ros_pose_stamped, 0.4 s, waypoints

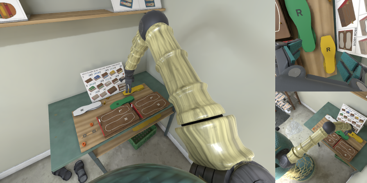R 911 -311 140, 20 3 -98, 93 -33 18, 112. Base. Camera 125 -37 844, 67 -32 -67, -43 -90 0
pose: {position: {x: 0.9106, y: -0.3107, z: 0.1403}, orientation: {x: 0.811, y: 0.576, z: 0.091, w: 0.045}}
gripper: {position: 0.1115}
base: {forward: 0.0000, left: 0.0000, turn_left: 0.000}

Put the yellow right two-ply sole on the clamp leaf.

pose: {position: {x: 0.9637, y: -0.3397, z: 0.1288}, orientation: {x: 0.680, y: 0.733, z: 0.002, w: 0.002}}
